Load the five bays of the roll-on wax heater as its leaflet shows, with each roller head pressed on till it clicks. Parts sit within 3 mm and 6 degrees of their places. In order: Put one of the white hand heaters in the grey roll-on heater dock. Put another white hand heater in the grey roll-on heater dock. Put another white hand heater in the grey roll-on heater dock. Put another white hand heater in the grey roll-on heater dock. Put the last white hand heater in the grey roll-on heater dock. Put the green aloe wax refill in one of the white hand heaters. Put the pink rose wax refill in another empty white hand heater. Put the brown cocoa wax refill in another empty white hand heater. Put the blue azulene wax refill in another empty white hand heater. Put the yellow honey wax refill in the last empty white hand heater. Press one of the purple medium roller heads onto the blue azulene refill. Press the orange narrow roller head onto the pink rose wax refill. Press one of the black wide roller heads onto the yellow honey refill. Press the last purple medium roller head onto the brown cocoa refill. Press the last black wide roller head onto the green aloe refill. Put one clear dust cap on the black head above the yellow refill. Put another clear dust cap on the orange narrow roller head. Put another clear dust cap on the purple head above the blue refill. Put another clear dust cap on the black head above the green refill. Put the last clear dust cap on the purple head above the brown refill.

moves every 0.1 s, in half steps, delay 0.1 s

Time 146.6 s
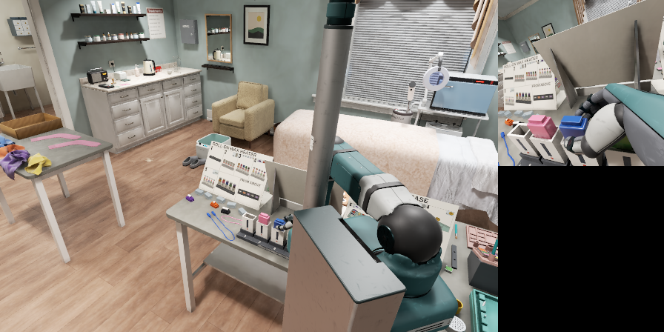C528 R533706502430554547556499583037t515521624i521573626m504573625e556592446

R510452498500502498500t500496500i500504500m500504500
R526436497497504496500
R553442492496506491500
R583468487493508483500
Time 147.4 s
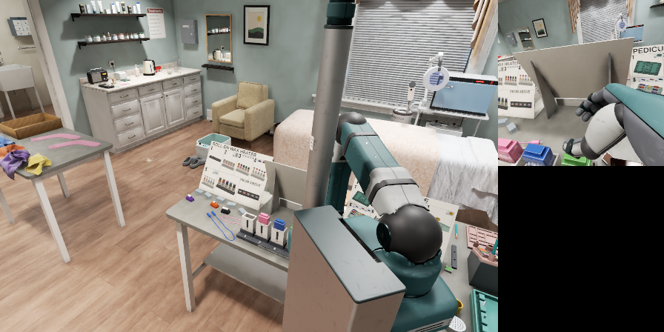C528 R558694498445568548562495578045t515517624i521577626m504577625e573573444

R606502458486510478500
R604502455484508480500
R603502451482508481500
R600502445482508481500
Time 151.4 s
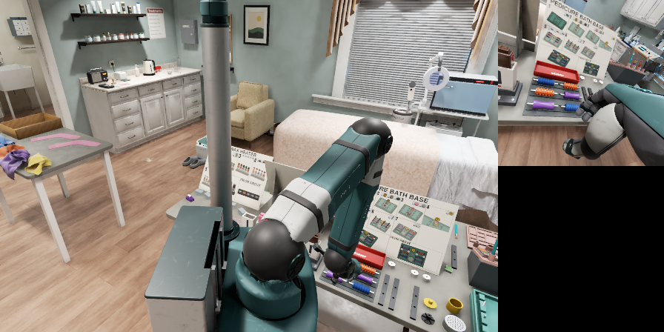C528 R573704424489597522591501541045t515517624i521577626m504577625e557566402

B432502453
B429502453
B428503452
B427503450
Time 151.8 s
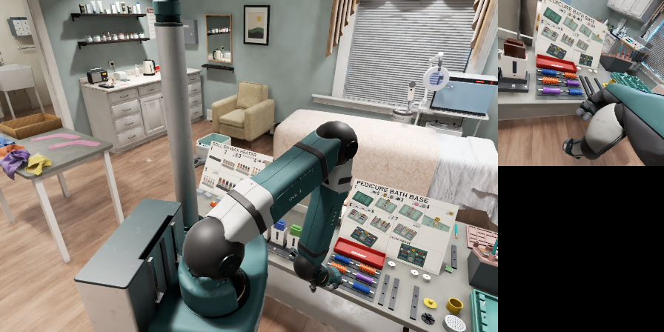C528 R553704416492597523596501529045t515517624i521577626m504577625e534566396

B426503451
B424503451
R500500500 B422504449
B422504448
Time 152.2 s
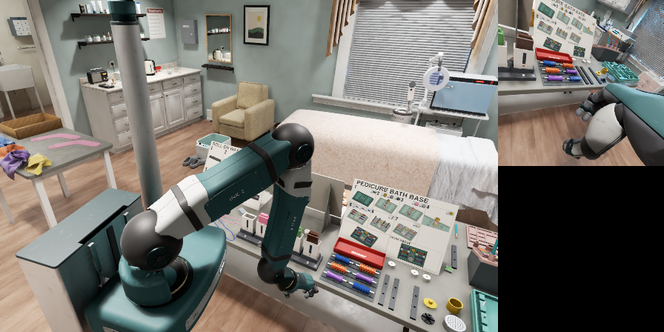C528 R531704410496597524599501514045t515517624i521577626m504577625e509566393

B421504449
B421504450
B420504449
B419504448
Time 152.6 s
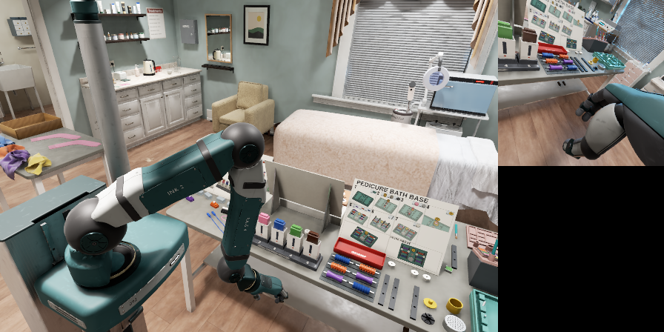C528 R507704407499597524600501499045t515517624i521577626m504577625e482566394

B419504449
B420504449
B420504448
B421504449
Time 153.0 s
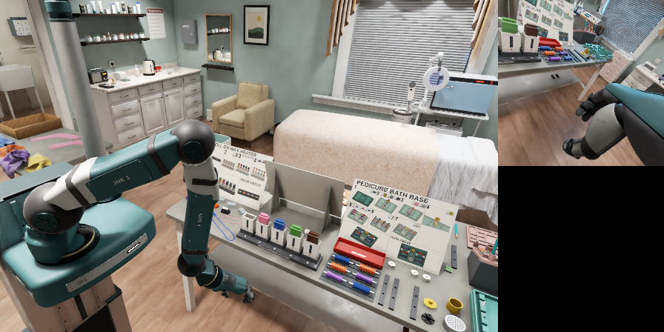C528 R481704409503597524599501484045t515517624i521577626m504577625e456566399

B421504449
B422504450
B422504450
B423504451
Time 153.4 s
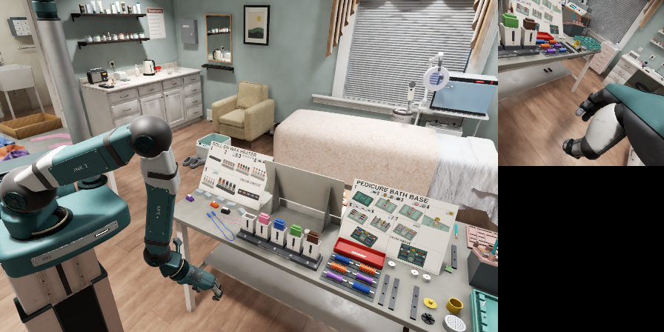C528 R457704413507597523595501470045t515517624i521577626m504577625e430566408

B424504452
B425504453
B427503454
B428503454
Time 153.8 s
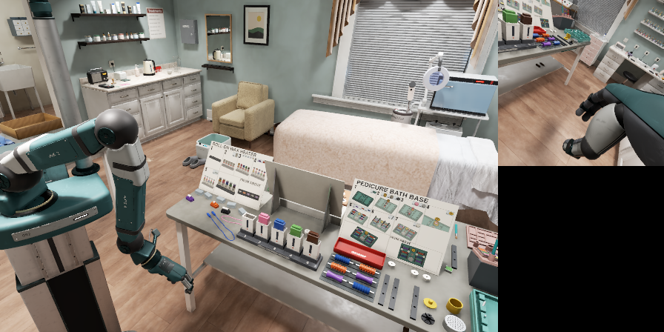C528 R435704421510597522590501456045t515517624i521577626m504577625e408566420

B430503455
B432503455
B434503457
B436503459
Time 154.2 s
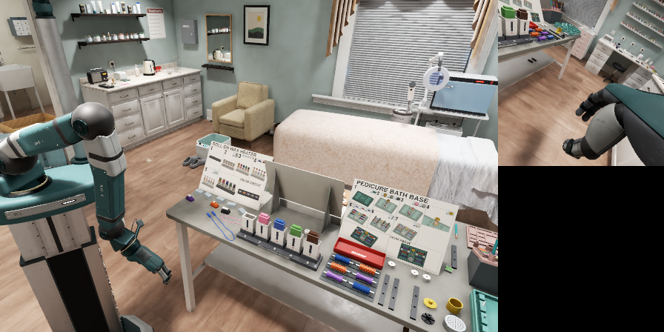C528 R416704431513597521583501445045t515517624i521577626m504577625e389566433

B438503461
B441503463
B444502465
B446502467
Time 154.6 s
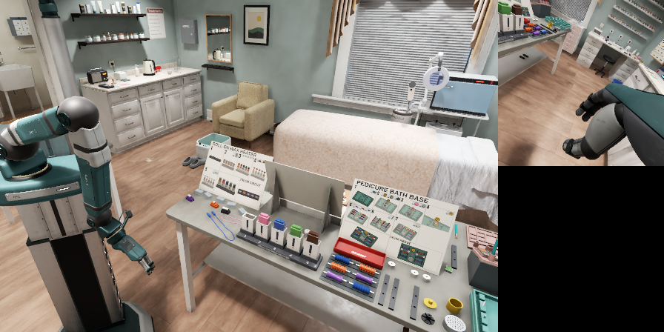C528 R401704442515597519576501435045t515517624i521577626m504577625e374566447

B448502468
B451502469
R500500500 B454502472
B458501475
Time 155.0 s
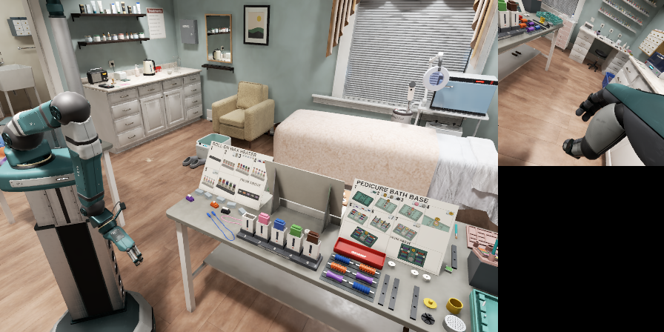C528 R389704452517597517570501428045t515517624i521577626m504577625e363566459

B461501478
B464501479
B466501480
B470501483
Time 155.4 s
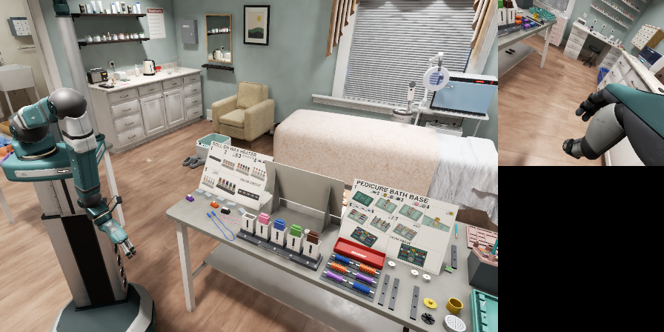C528 R380704461518597516564501423045t515517624i521577626m504577625e356566469

B473501485
R502500500 B477501487
B480500490
B484500492
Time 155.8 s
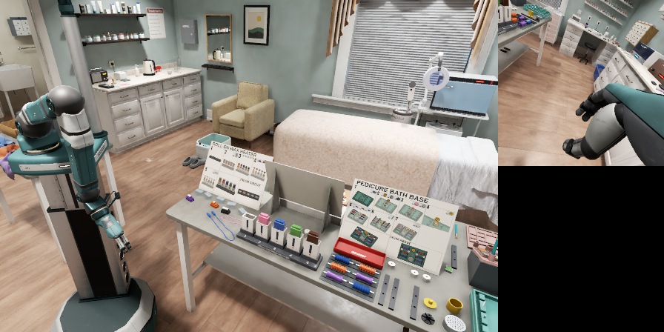C528 R375704467519597515560501420045t515517624i521577626m504577625e352566476

B487500493
B491500493
B494500495
hold
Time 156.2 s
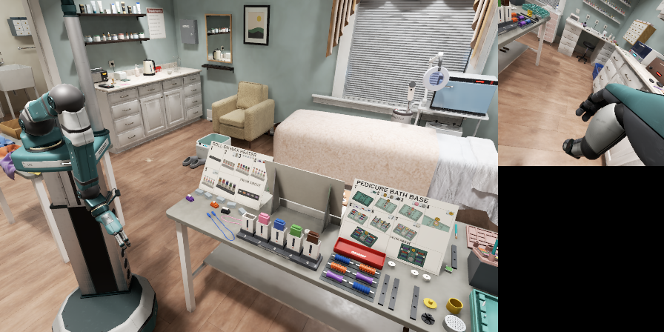C528 R374704471519597515559501419045t515517624i521577626m504577625e350566480

hold
hold
B500500500
B498500499
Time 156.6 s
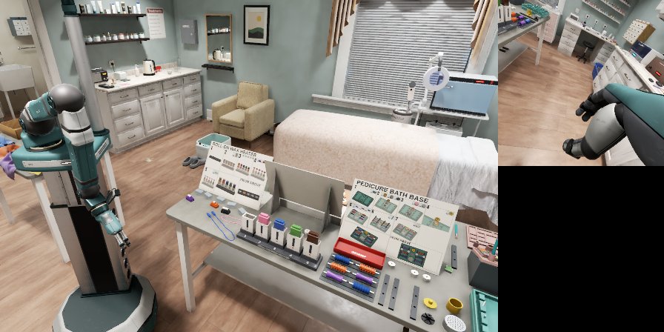C528 R373704471519597515559501419045t515517624i521577626m504577625e350566480

B495500498
B492500495
B488500494
B484500492
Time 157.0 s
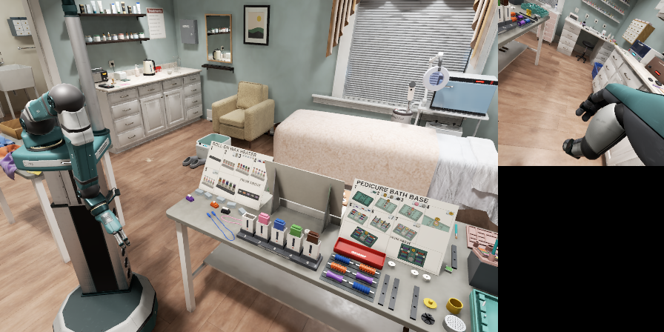C528 R372704472519597515558501419045t515517624i521577626m504577625e349566482

B480500491
B477500489
B474500486
B471500484
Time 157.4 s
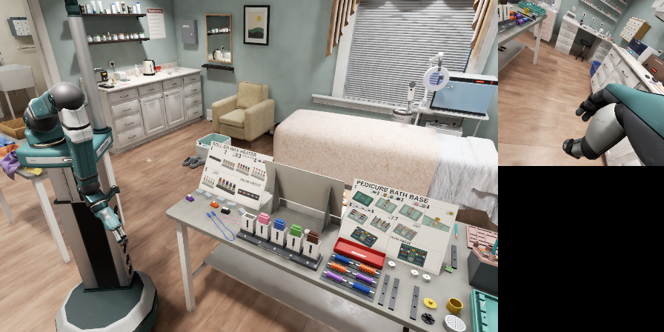C528 R369704478520597514555501417045t515517624i521577626m504577625e345566489

B467500482
B463501480
B461501478
B458501477
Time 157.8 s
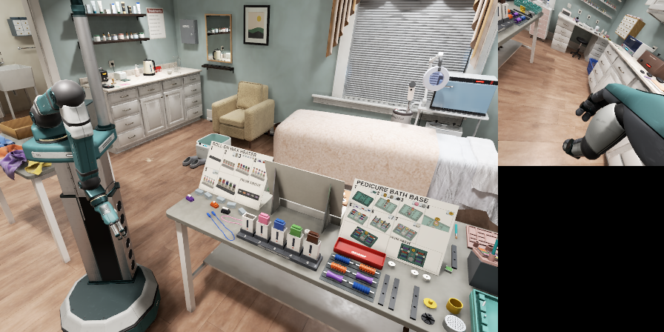C528 R364704487521597513550501414045t515517624i521577626m504577625e341566500

B454501476
B451501472
B448501470
R498500500 B446501469
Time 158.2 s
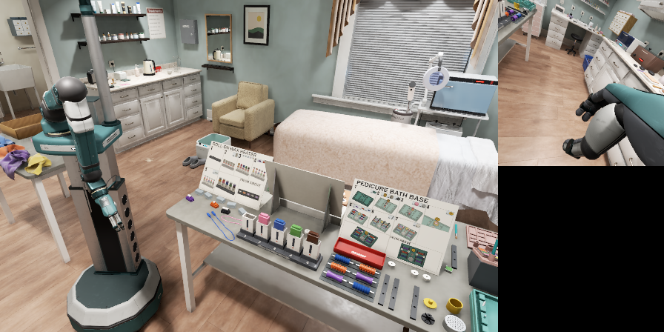C528 R358704501522597511544501410045t515517624i521577626m504577625e335566516

B443502467
B441502465
B438502465
B436502465
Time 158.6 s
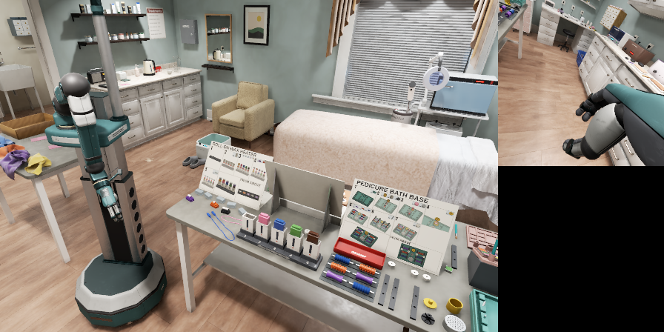C528 R351704518523597509535501406045t515517624i521577626m504577625e330566535

B434502462
B432502462
B430503460
B429503459
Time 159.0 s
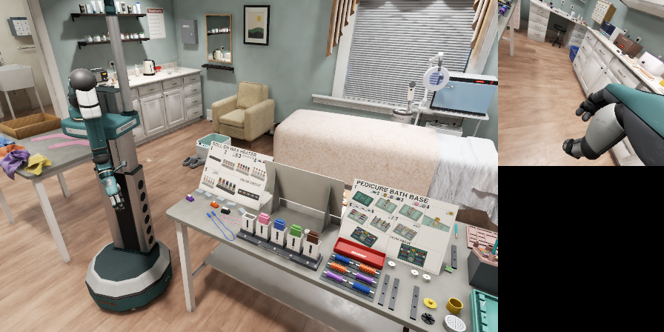C528 R346704538523597507525501403045t515517624i521577626m504577625e327566558

B427503459
B426503459
B424503457
B423503457
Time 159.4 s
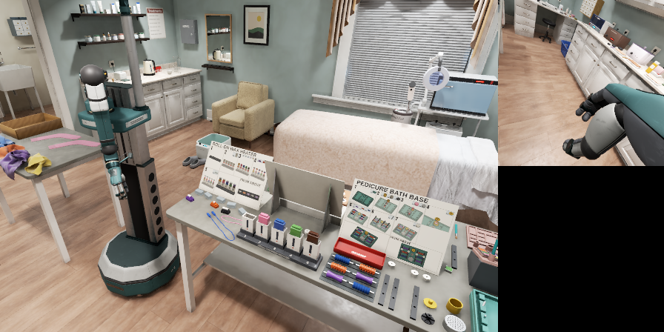C528 R342704561524597504512501401045t515517624i521577626m504577625e326566583

B422503456
B422504455
R500500498 B421504455
B420504456
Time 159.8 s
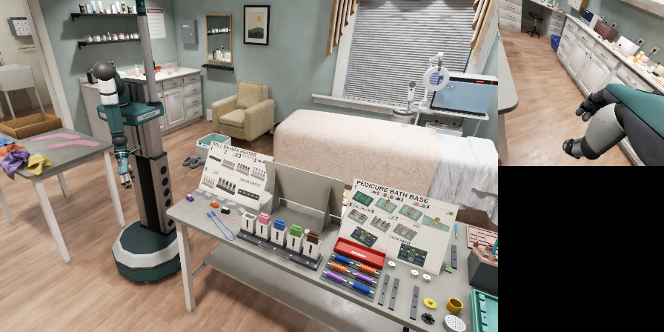C528 R342704586524597500499501400045t515517624i521577626m504577625e329566610

B419503457
B419503456
B420504455
B420504453
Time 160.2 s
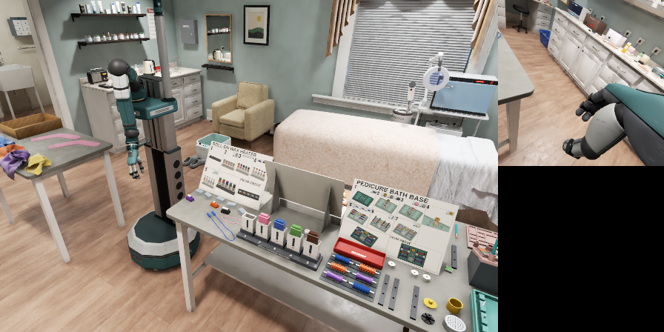C528 R346704611524597497486501401045t515517624i521577626m504577625e335566637

B421504456
B421503457
B422503457
B422504457
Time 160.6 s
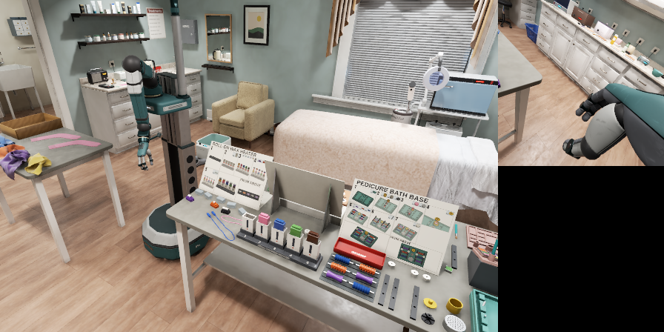C528 R352704636524597494473501404045t515517624i521577626m504577625e345566663

B424503457
B424503459
B426503460
B428503460
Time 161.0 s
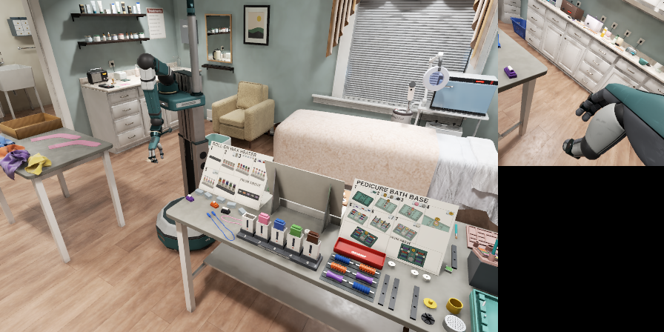C528 R360704658523597491461501408045t515517624i521577626m504577625e357566685

B429503462
B431503463
B433503464
B435502465
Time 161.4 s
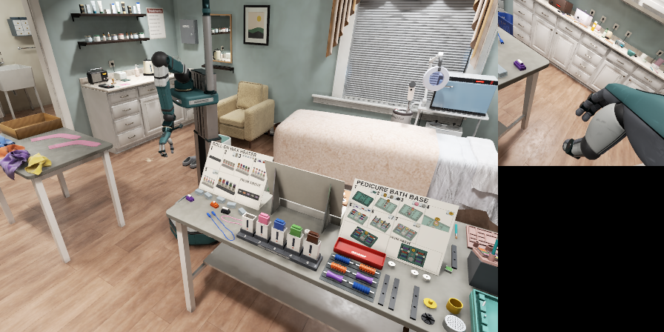C528 R371704678521597489451501413045t515517624i521577626m504577625e371566705

B438502467
B439502468
B442502469
B444502471
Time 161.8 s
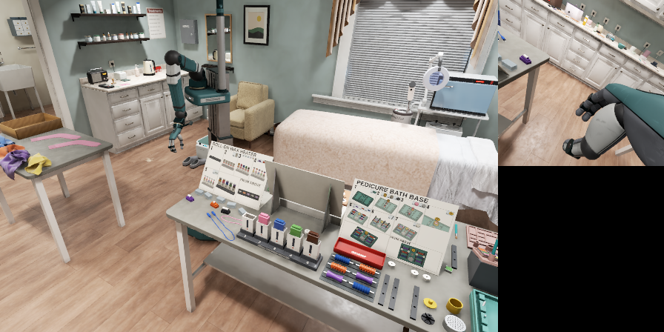C528 R383704694520597486442501419045t515517624i521577626m504577625e385566721

B447501472
B450501474
B453501475
B456501476
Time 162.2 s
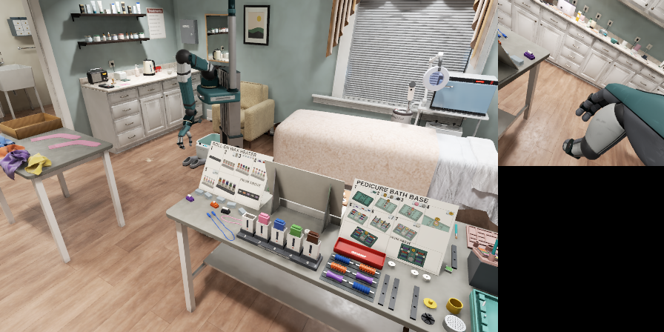C528 R394704706519597485435501424045t515517624i521577626m504577625e398566733

B459501478
B462501479
B465501482
R502500500 B468500484
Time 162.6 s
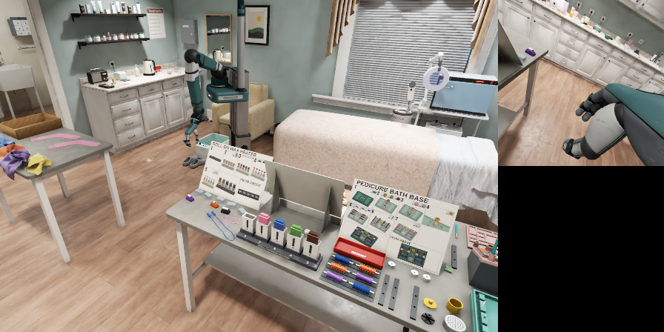C528 R403704716518597483430501429045t515517624i521577626m504577625e408566741

B471500486
R500500500 B475500487
B479500488
B482500490
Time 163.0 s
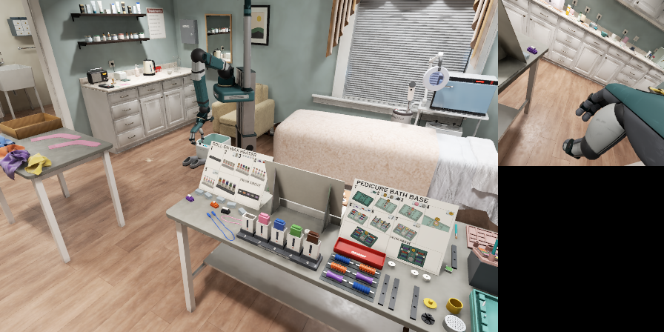C528 R410704721517597483427501431045t515517624i521577626m504577625e416566746

B486500491
B490500493
B493500494
hold
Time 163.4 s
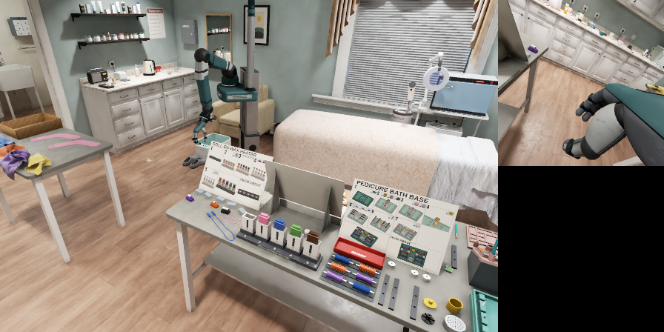C528 R413704724517597482426501433045t515517624i521577626m504577625e419566748

hold
hold
hold
B498500493
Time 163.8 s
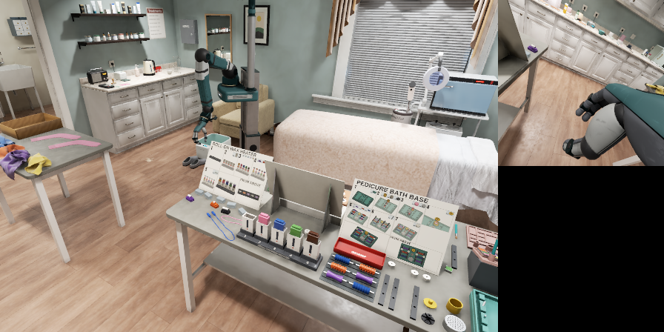C528 R413704724517597482426501433045t515517624i521577626m504577625e419566748

B495500482
B492500468
R498500502 B489500457
B486501447
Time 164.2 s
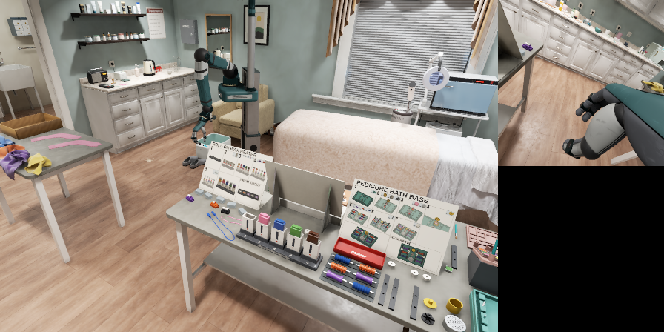C528 R410704728516597481422501438045t515517624i521577626m504577625e417566753

B484501438
B482501431
B481501426
B480501422
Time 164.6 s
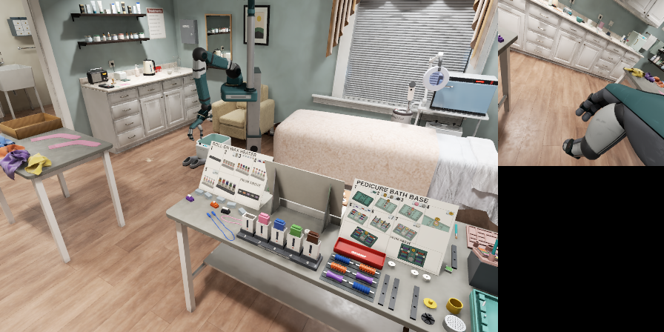C528 R401704743512597479411501454045t515517624i521577626m504577625e412566767

B480502419
R498500502 B479502418
B480502420
B481501425
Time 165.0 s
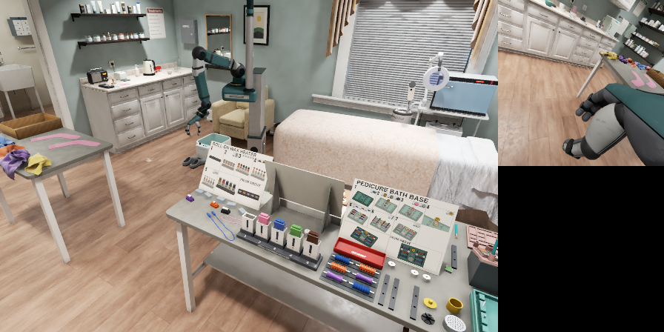C528 R393705763506597477403501476045t515517624i521577626m504577625e410566784

B482501430
R500500500 B484501438
B486501445
B489501455
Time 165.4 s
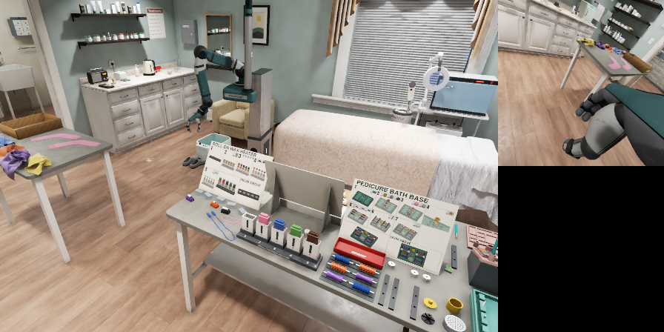C528 R391704781502597476400501495045t515517624i521577626m504577625e411566797

R500500500 B492501467
R500500498 B495500479
hold
R500500498
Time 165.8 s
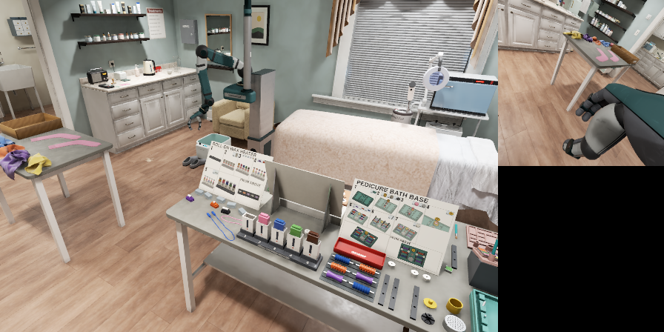C528 R391704789500597476400501503045t515517624i521577626m504577625e412566802

hold
hold
hold
hold
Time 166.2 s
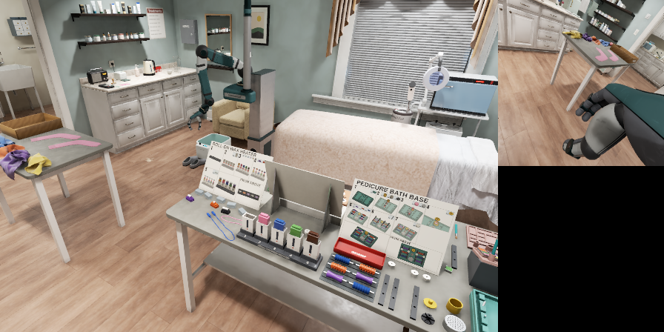C528 R391704788500597476400501503045t515517624i521577626m504577625e412566802

B498500500
B494500500
B490500500
B486500501
B482500501
